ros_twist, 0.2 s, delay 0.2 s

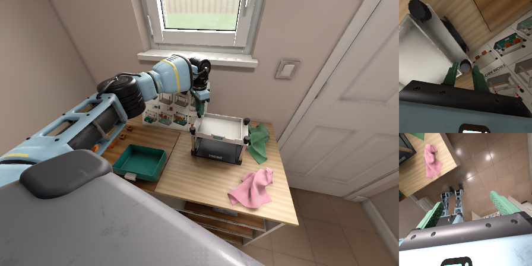R 350 -289 458, 1 1 -100, 0 -100 -1, 110. L 649 294 196, 0 -1 -100, 59 81 -1, 33. Base. Head 27 44. Camera 151 38 583, 64 33 -70, 46 -89 0

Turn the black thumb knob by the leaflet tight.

right_twist: {linear: {x: 0.000, y: 0.000, z: 0.000}, angular: {x: 0.00, y: 0.00, z: 0.00}}
right_gripper: {position: 0.110}
left_twist: {linear: {x: 0.000, y: 0.000, z: 0.000}, angular: {x: 0.00, y: 0.00, z: 0.03}}
left_gripper: {position: 0.000}
cmd_vel: {linear: {x: 0.000, y: 0.000}, angular: {z: 0.00}}
head: {pan: 0.00, tilt: 0.00}
